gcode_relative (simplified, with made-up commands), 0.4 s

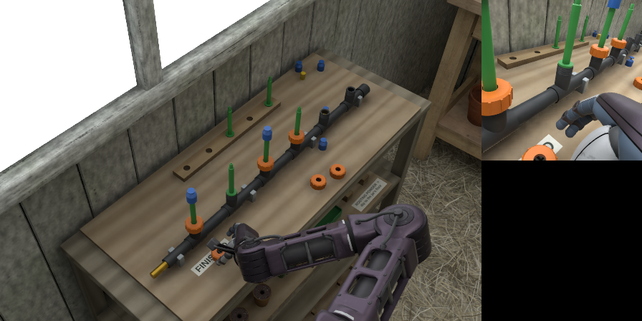R 421 -353 932, 47 18 -86, 36 -93 0, 61, tips 13 3 104, 20 76 105, 5 76 105, -8 34 56, -18 33 50. Base. Camera -55 133 1960, 45 -50 -74, -74 -67 1

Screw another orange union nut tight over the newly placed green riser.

G91 G1 X0.9 Y-0.6 Z-0.5 A-0.1 B0.2 C0.0 S61.2
